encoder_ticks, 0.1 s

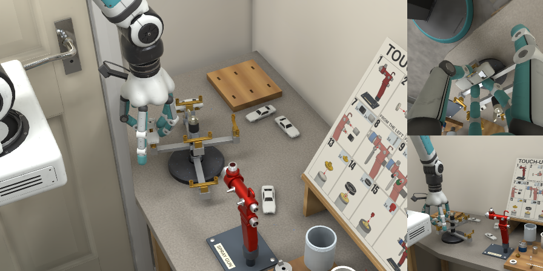R joints -6 7 144 1 29 21, 373 37 124, 0 1 -100, 96 -27 0, 25, tips 0 -21 147, 89 -29 145, 12 17 146, -12 17 146, -89 -29 145. Torso joints 759. Base. Camera 68 -989 1030, 28 70 -66, 91 -41 -4
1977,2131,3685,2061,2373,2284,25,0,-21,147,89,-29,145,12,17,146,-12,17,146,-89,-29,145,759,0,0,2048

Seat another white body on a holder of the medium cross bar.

1977,2137,3685,2061,2366,2284,10,0,-11,142,89,-29,146,12,8,142,-13,10,144,-90,-29,145,759,0,0,2048
